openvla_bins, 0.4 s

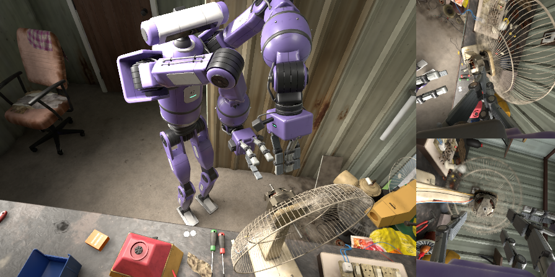R 184 104 865, 33 68 -66, -2 -69 -72, 86. L 221 78 674, 13 89 44, 30 38 -87, 0. Camera 1077, -1 -68 -73

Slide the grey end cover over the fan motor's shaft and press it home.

128 128 128 128 128 128 171 128 129 128 128 128 128 0
